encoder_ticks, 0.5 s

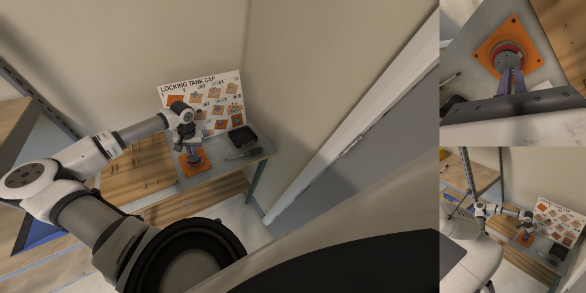R joints -47 94 92 117 87 86 134, 667 -85 862, 0 -1 -100, 41 91 0, 8. Torso joints 603. Base. Camera 240 -32 1390, 59 -27 -76, -41 -91 0
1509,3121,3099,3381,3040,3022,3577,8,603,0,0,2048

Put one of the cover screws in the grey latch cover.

1509,3118,3098,3381,3043,3026,3967,23,603,0,0,2048
